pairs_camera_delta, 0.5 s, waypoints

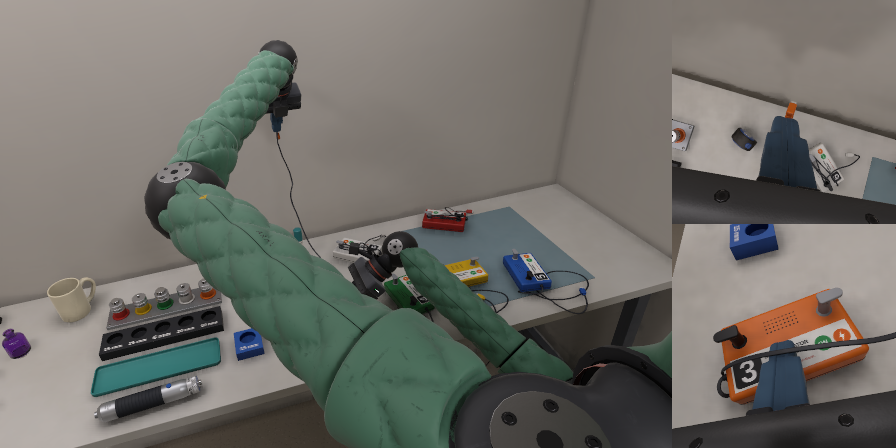R 6 200 1174, -72 67 19, -26 -51 82, 0. L -156 -256 1221, -12 52 84, 94 -21 27, 0. Camera 845, -8 -84 -54

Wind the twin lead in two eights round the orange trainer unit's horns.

R: position x=+1 y=+7 z=+3 rotation rx=-0.2 ry=+0.7 rz=-0.9 | L: position x=+9 y=+79 z=+52 rotation rx=+0.1 ry=+0.1 rz=-0.4 grip=+1
